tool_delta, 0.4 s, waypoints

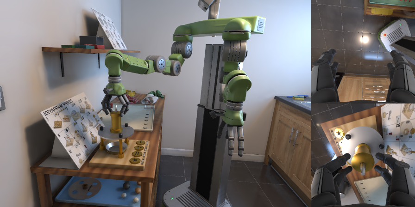R -185 295 903, 1 100 3, -96 0 28, 59, tips 19 -37 146, 18 38 146, -18 38 147, -18 -37 146. L 312 352 713, 0 100 0, 3 0 100, 126, tips 18 74 147, 18 -74 146, -18 -74 147, -18 74 147. Base. Camera 1378, 1 26 97, 100 -4 0

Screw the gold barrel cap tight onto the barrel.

R500500500500500500478t500513500i500487500m500487500r500512500 L500500500500500500499t500500500i500499500m500500500r500500500 B500500500
